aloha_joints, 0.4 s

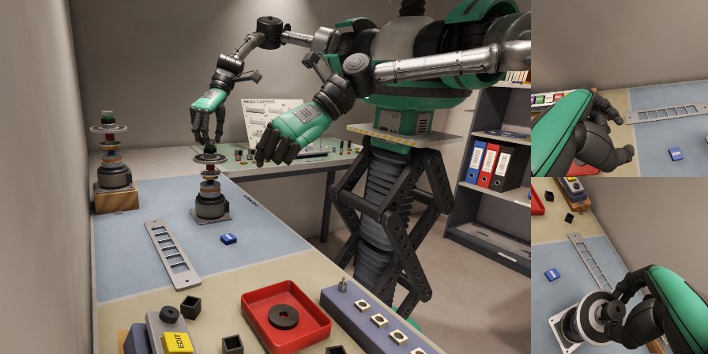R joints 113 52 -127 105 79 -34 29, 521 -167 229, -1 -1 -100, 86 51 -1, 35, tips 15 21 125, 24 71 125, 6 72 125, -10 41 66, -22 39 59. L joints 87 64 -98 120 -137 48 -80, 503 138 249, 13 -47 -87, -97 -26 0, 19, tips 15 -23 124, 15 -71 126, 6 -43 74, -10 -41 66, -21 -39 59. Torso joints 350. Base. Camera 798 660 408, -46 -83 -31, -88 47 5
[1.510, 1.112, -1.716, 2.093, -2.386, 0.838, -1.398, 0.20, 0.015, -0.023, 0.124, 0.015, -0.071, 0.126, 0.006, -0.043, 0.074, -0.010, -0.041, 0.066, -0.021, -0.039, 0.059, 1.965, 0.907, -2.212, 1.831, 1.387, -0.585, 0.502, 0.37, 0.015, 0.021, 0.125, 0.024, 0.071, 0.125, 0.006, 0.072, 0.125, -0.010, 0.041, 0.066, -0.022, 0.039, 0.059, 0.350, 0.000, 0.000, 0.000]

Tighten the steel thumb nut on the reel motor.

[1.502, 1.112, -1.712, 2.090, -2.389, 0.837, -1.399, 0.20, 0.015, -0.022, 0.124, 0.015, -0.069, 0.125, 0.006, -0.043, 0.074, -0.010, -0.041, 0.065, -0.021, -0.039, 0.059, 1.625, 0.931, -1.794, 1.586, 1.951, -0.810, -0.634, 0.37, 0.015, 0.021, 0.125, 0.024, 0.071, 0.125, 0.006, 0.072, 0.125, -0.010, 0.040, 0.066, -0.021, 0.039, 0.059, 0.351, 0.000, 0.000, 0.000]
